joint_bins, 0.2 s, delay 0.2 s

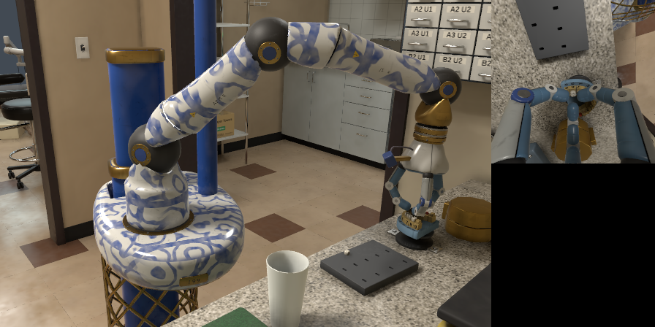R joints -47 42 23 70 -18 75 -83, 343 468 81, 1 -8 -100, -89 45 -4, 14, tips 0 -15 133, 13 8 133, -13 8 133. Torso joints 518. Base. Camera 995 -148 463, -88 34 -32, 35 94 1

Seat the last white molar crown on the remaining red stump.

129 113 115 150 142 114 189 27 128 128 128 128 128 128 128 128 128 128 128 128 128
